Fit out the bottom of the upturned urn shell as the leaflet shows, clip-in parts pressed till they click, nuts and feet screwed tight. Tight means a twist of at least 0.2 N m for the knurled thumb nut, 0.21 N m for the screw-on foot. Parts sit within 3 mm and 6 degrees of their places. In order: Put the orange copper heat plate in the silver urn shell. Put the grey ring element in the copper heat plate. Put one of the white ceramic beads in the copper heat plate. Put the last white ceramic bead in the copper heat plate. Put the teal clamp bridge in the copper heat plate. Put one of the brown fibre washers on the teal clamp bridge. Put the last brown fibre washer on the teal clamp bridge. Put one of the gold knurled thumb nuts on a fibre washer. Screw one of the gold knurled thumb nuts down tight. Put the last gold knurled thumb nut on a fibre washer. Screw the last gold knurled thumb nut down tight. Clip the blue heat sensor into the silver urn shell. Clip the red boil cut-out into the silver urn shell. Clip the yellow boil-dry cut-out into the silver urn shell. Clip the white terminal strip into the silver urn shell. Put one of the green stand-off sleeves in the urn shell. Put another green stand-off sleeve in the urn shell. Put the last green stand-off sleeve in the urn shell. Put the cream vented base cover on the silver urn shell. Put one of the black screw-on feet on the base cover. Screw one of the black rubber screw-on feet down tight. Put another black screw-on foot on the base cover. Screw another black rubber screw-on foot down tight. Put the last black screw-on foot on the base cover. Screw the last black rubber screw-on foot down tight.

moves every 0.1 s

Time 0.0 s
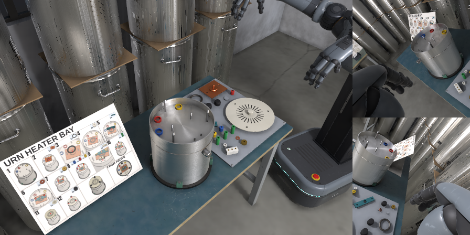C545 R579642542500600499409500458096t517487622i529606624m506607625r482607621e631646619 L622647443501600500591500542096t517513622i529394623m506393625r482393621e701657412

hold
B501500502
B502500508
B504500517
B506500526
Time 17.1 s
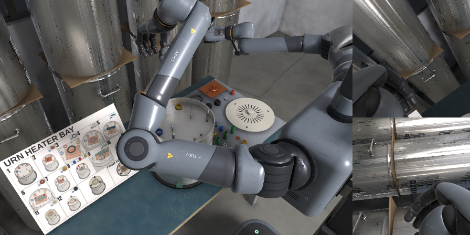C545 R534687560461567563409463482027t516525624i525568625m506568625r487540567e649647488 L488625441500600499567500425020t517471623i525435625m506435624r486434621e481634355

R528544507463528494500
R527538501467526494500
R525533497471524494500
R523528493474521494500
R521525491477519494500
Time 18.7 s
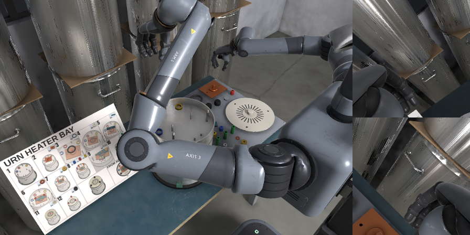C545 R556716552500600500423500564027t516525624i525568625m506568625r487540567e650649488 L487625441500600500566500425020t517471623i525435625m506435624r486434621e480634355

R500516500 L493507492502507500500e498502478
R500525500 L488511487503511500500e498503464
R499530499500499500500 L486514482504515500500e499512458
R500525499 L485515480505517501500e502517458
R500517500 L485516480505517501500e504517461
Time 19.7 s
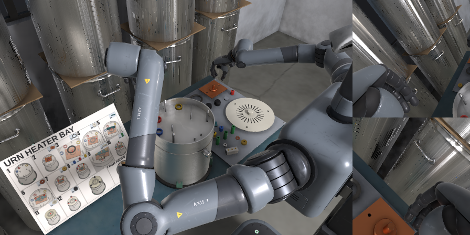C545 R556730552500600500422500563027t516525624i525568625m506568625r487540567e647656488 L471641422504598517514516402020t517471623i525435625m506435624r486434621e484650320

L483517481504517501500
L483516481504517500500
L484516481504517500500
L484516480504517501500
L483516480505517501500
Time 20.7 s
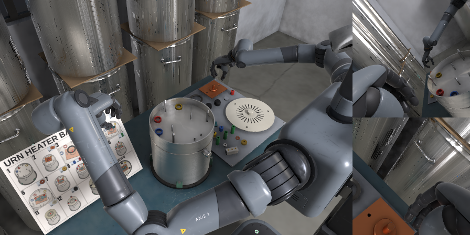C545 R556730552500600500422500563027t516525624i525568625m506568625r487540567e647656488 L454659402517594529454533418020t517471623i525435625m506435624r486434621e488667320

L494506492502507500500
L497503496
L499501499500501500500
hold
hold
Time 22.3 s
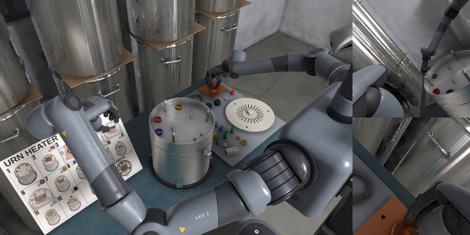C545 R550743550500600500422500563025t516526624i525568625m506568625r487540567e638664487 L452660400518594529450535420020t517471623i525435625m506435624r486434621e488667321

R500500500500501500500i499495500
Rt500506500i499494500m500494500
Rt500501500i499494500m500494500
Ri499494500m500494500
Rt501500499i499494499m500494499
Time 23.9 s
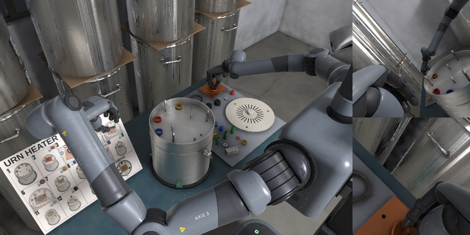C545 R550744550500600500423500564006t516533624i524556625m506556624r487541560e638664487 L453660400518594529450535420020t517471623i525435625m506435624r486434621e488667321

R500490501e501492502
R499479499e506486503
R496466492r500501498
R494458482
R490456473
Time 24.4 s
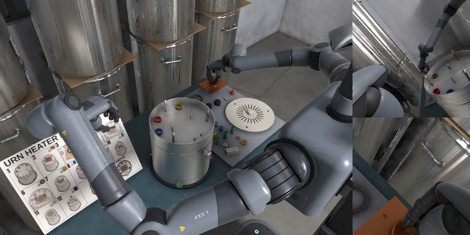C545 R548731547500600500423500564006t516533624i524556625m506556625r487541557e643658488 L452660401519594529450535420020t517471623i525435625m506435624r486434621e488667321

R488460466r500502499
R487462463
R487462463
R486462463
R486461463e499485502
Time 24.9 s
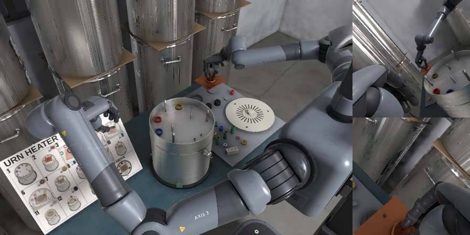C545 R541711528500600500423500564006t516533624i524556625m506556625r486543556e648651488 L452660401519594529450535420020t517471623i525435625m506435624r486434621e488667321

R486461463e498483502
R487462464
R487462463
R487462463
R486462462
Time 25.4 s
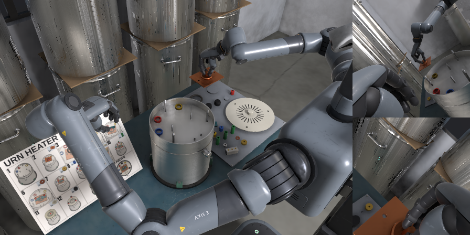C545 R534691508500600500423499564006t516533624i524556625m506556625r486543556e645644489 L452660401518594529450535420020t517471623i525435625m506435624r486434621e488667321

R486462463
R486463463
R486464462
R485467459500499499500e475487501
R485472457e473487500
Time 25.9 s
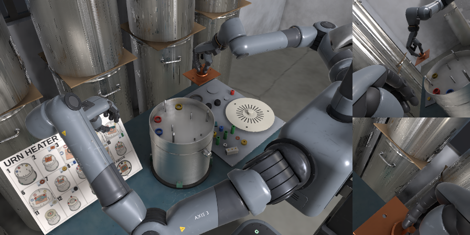C545 R526672487500600500423500564006t516533624i524556625m506556625r486543556e634638490 L452660401518594529450535420020t517471623i525435625m506435624r486434621e488666321

R484478455e469491498
R483483453e467495497
R482489452e465495495
R482494452e463495492
R482497451e461496489
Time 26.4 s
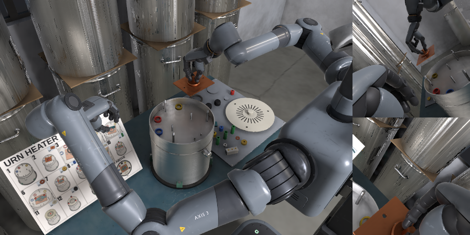C545 R516665461500600500423500563006t516533624i524556625m506556625r486543556e615635488 L452660401518594529450535420020t517471623i525435625m506435624r486434621e488667321

R482499451e462496487
R482500451e462496484
R483503453e463499482
R487515465e473506486
R493527478e486510493
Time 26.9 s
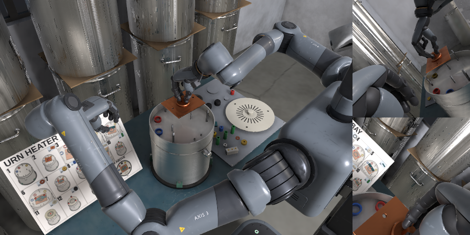C545 R506669436500600500423500563006t516533624i524556625m506556625r486543556e596634480 L452660400518594529450535420020t517471623i525435625m506435624r486434621e488666321

R498527491
R500519498
R501509500
hold
hold
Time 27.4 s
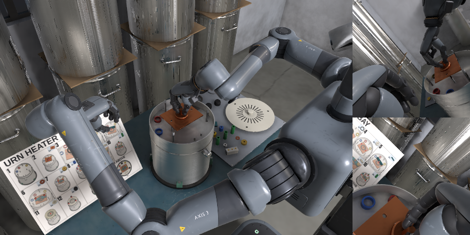C545 R505678434500600500423500563006t516533624i524556625m506556625r486543556e594639479 L452660401518594529450535420020t517471623i525435625m506435624r486434621e488666321

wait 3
R501497500
hold
R501498500
hold
hold
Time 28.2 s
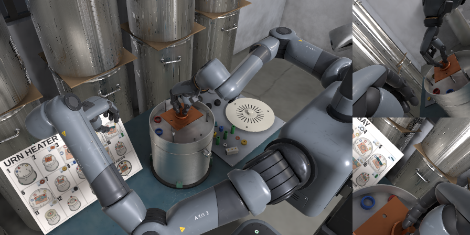C545 R506678434500600500423500563006t516533624i524556625m506556625r486543556e594639479 L452660400518594529450535420020t517471623i525435625m506435624r486434621e488666321

R501499499501499501500
R502500498501497502500
R503502497501496502500
R502503498
R501504500501499501500
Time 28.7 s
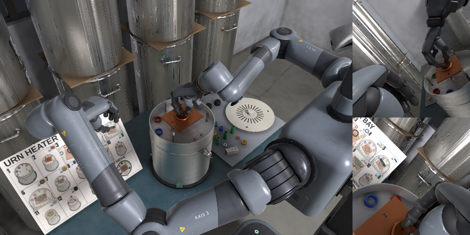C545 R506680433498600501420498560006t516533624i524556625m506556625r486543556e596640480 L452660400518594529450535420020t517471623i525435625m506435624r486434621e488666321

R501504500
R501504499
R500503500
R500503500
R501504500
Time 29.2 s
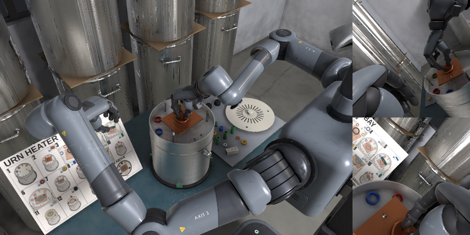C545 R506683433497600502420497560006t516533624i524556625m506556625r486543556e596641480 L452660400518594529450535420020t517471623i525435625m506435624r486434621e488666321

R501504500
R500503500
R500504500
R501506500
R500498500
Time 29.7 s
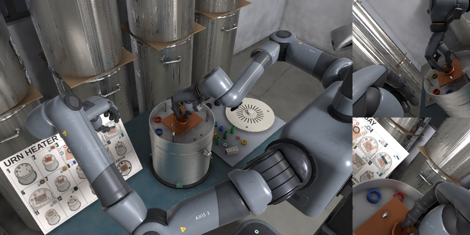C545 R506684433496600502420496560006t516534624i524555625m506556625r486543556e596642480 L453660400518594529450535420020t517471623i525435625m506435624r486434621e488666321

R500498500
hold
hold
hold
hold
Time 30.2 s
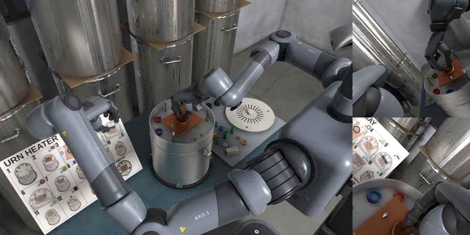C545 R506684433497600502420497560006t516533624i524556625m506556625r486543556e596642480 L452660400518594529450535420020t517471623i525435625m506435624r486434621e488666321

hold
R501501500
R501503500
R501505500
R501508500
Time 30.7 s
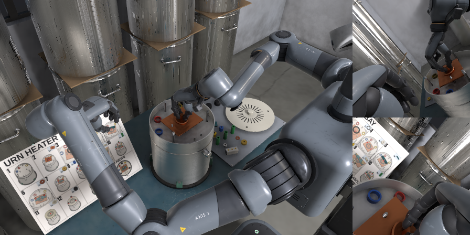C545 R506684433496600502420496560006t516534624i524556625m506556625r486543556e596642480 L453660400518594529450535420020t517471623i525435625m506435624r486434621e488666321

R501510500t504523491i499487495m500487493
R500498500
hold
hold
hold
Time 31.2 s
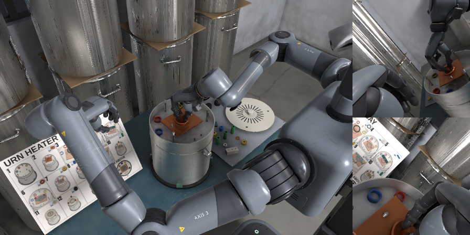C545 R506685433497600502420497560006t517533624i524555625m506556625r486543556e596643480 L452660401519594529450535420020t517471623i525435625m506435624r486434621e488667321

hold
hold
R500499500
R501501500
R501503500
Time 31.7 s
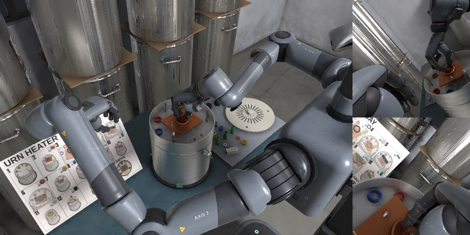C545 R506685433497600502420497560006t517533624i524555625m506556625r486543556e596643480 L452660400518594529450535420020t517471623i525435625m506435624r486434621e488666321

R501505500
R500506499
R500505500
R500503500
R501503500
